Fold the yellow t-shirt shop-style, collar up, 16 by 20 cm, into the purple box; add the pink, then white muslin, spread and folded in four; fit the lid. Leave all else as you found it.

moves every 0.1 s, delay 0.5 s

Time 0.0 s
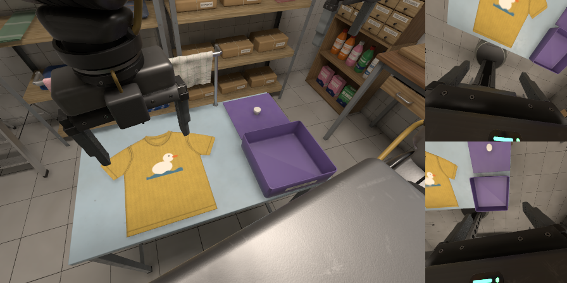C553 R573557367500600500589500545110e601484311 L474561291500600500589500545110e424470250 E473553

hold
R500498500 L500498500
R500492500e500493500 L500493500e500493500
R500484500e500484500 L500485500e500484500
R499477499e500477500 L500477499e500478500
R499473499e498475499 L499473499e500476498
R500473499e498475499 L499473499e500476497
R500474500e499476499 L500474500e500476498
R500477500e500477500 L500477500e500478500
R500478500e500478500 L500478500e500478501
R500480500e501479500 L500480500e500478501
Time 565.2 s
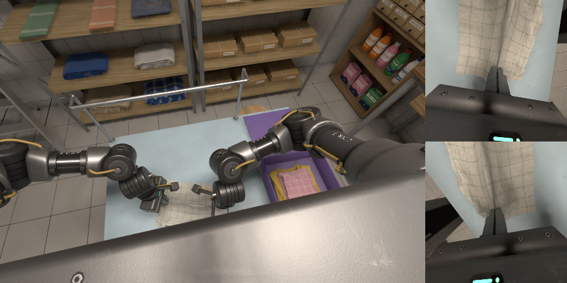C560 R500687285483599501505500600002e560610322 L455687289518598497486500401002e385597289 E488560

R500494500e495494504 L500494500
R500487500501501500500e488487509 L500487500501499500500
R500479501502502500500e480478515 L499478501502498501500
R500473502502502500500e473471518 L499473501503497501500
R500470504503502500500e468465519 L499470503504497500500
R500471506504501500500e466461518 L499471505504497500500
R499473511504500499500e470459517 L498472509504497500500
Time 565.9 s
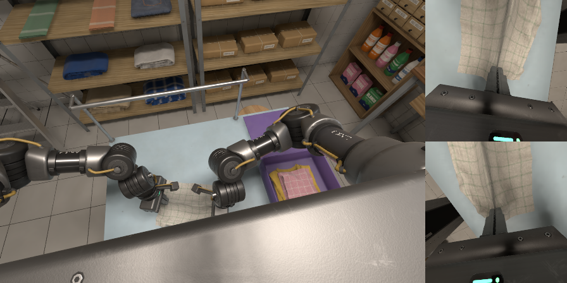C560 R500685285483599501505500600002e558607324 L455686289518598497486500401002e384595289 E488560

R499475517504499499500e477457515 L498475514504497500500
R499479522504498499500e486458514 L498479518504497500500
R497483525504497499500e491460512 L497483521504497500500
R496488528504496499500e499466511 L496488523504497500500
R495493530504497500500e506476507 L495493525504497500500
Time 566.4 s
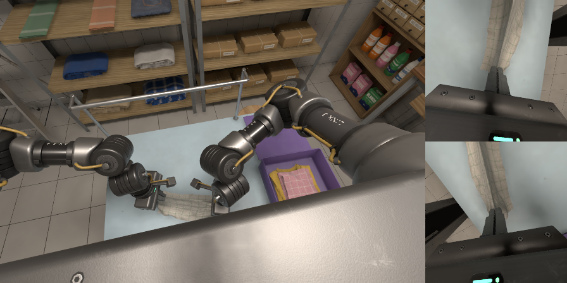C560 R500672287482598507508494599002e543590333 L455672291517598504491506401002e383587294 E488560

R494497531505497500500 L494497526505498500500
R494499531505497500500 L494499527505498500500
R494499531504497500500 L494499527505497500500
R495500531504498500500e519502503 L494500527504497500500
R495500531504497500500e519502503 L494500526504497500500
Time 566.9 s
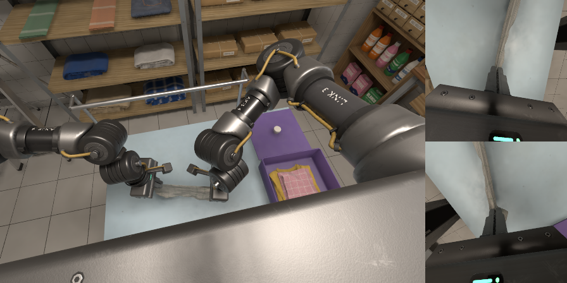C560 R499663299483598513504487599002e540572339 L453663301517598512496513401002e382580296 E488560

R494500529504497500500e514501502 L494500525504498500500
R495500524e510498502 L495500521503498500500
R496500515502499501500e505497501 L496500514502499500500
R498500508e503497501
Re501499500 L499499502
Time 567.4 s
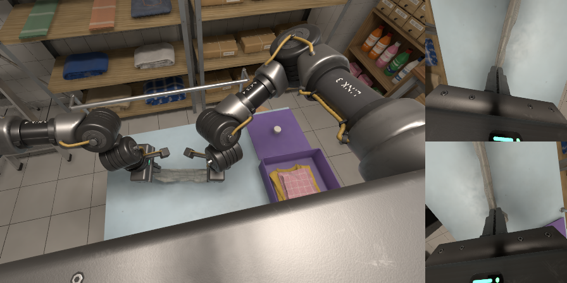C560 R496663315483596520499480598002e548570341 L450663315516597520501520402002e380579295 E488560

hold
hold
hold
hold
hold
